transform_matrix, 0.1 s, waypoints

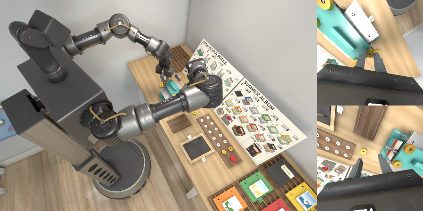R 569 -259 152, 0 0 -100, -30 95 0, 46. L 575 -28 154, 0 0 -100, -36 93 0, 24. Base. Camera 30 -571 1027, 36 41 -84, 72 -70 -4
right matrix: -0.953 -0.303 -0.001 0.569 -0.303 0.953 -0.004 -0.259 0.002 -0.003 -1.000 0.152; gripper: 0.046
left matrix: -0.935 -0.355 0.003 0.575 -0.355 0.935 -0.002 -0.028 -0.002 -0.003 -1.000 0.154; gripper: 0.024
base: 0.000 0.000 0.000

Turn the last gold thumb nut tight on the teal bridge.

right matrix: -0.952 -0.305 -0.004 0.569 -0.305 0.952 0.000 -0.258 0.004 0.002 -1.000 0.152
left matrix: -0.724 -0.690 0.001 0.574 -0.690 0.724 0.001 -0.028 -0.002 0.000 -1.000 0.152; gripper: 0.031
